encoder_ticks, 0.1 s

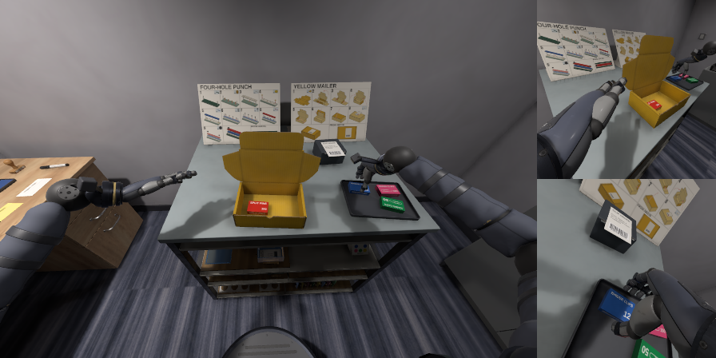R joints 53 59 -54 93 46 -67 45, 613 -381 914, 0 0 -100, 97 -23 0, 60, tips 15 9 125, 21 84 126, 4 84 125, -13 85 122, -27 87 109. L joints 10 58 -3 109 106 -62 4, 467 244 996, -17 -70 -70, -92 37 -15, 29, tips 56 -104 74, 27 -143 97, 4 -154 102, -17 -145 97, -40 -123 85. Torso joints 694. Base. Head -2 44. Camera 132 -3 1410, 72 -2 -69, -3 -100 0
2652,2716,1435,3105,2577,1288,2564,60,15,9,125,21,84,126,4,84,125,-13,85,122,-27,87,109,2162,2705,2016,3285,3251,1344,2091,29,56,-104,74,27,-143,97,4,-154,102,-17,-145,97,-40,-123,85,694,0,0,2048,2026,2549

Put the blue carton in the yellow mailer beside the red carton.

2623,2707,1429,3090,2552,1322,2576,60,15,9,125,21,84,126,4,84,125,-13,85,122,-27,87,109,2162,2706,2017,3285,3251,1344,2090,29,55,-104,74,27,-143,97,4,-153,102,-17,-145,97,-40,-123,85,694,0,0,2048,2026,2549
